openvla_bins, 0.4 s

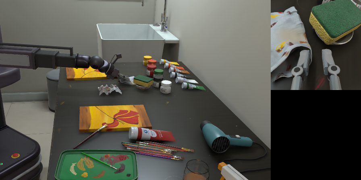R -50 -64 1634, 81 43 40, 39 12 -91, 18. Camera 666, 5 -91 -41

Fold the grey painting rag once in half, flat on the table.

109 121 117 137 136 117 65
